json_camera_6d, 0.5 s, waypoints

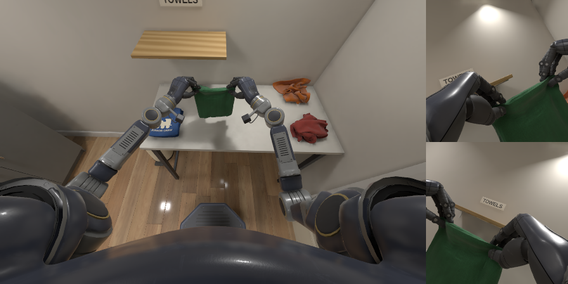R 75 -235 623, -55 -27 79, -19 -88 -44, 3, tips 15 35 125, 20 54 126, 3 53 126, -12 47 121, -28 49 110. L -72 -235 622, 56 -27 79, -20 88 44, 1, tips 16 -37 125, 24 -52 126, 3 -53 126, -13 -47 122, -27 -49 110. Base. Head 0 60. Camera 695, 0 -50 -87
{"right": {"position": [0.075, -0.235, 0.623], "rotation": [-0.813, 0.394, -0.430, -0.194, -0.878, -0.438], "gripper": 0.003, "thumb": [0.015, 0.035, 0.125], "index": [0.020, 0.054, 0.126], "middle": [0.003, 0.053, 0.126], "ring": [-0.012, 0.047, 0.121], "little": [-0.028, 0.049, 0.110]}, "left": {"position": [-0.072, -0.235, 0.622], "rotation": [0.806, 0.402, -0.435, -0.199, 0.875, 0.441], "gripper": 0.001, "thumb": [0.016, -0.037, 0.125], "index": [0.024, -0.052, 0.126], "middle": [0.003, -0.053, 0.126], "ring": [-0.013, -0.047, 0.122], "little": [-0.027, -0.049, 0.110]}, "base": [0.000, 0.000, 0.000], "head": [-0.002, 1.046]}

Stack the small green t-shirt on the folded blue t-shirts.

{"right": {"position": [0.074, -0.234, 0.622], "rotation": [-0.813, 0.394, -0.429, -0.194, -0.877, -0.439], "gripper": 0.000, "thumb": [0.018, 0.067, 0.111], "index": [0.019, 0.033, 0.117], "middle": [0.004, 0.041, 0.121], "ring": [-0.012, 0.044, 0.120], "little": [-0.028, 0.049, 0.110]}, "left": {"position": [-0.073, -0.235, 0.622], "rotation": [0.806, 0.403, -0.435, -0.199, 0.875, 0.442], "gripper": 0.000, "thumb": [0.018, -0.068, 0.111], "index": [0.019, -0.035, 0.119], "middle": [0.004, -0.043, 0.121], "ring": [-0.013, -0.047, 0.122], "little": [-0.028, -0.049, 0.109]}, "base": [0.045, 0.142, -0.001], "head": [-0.003, 1.044]}
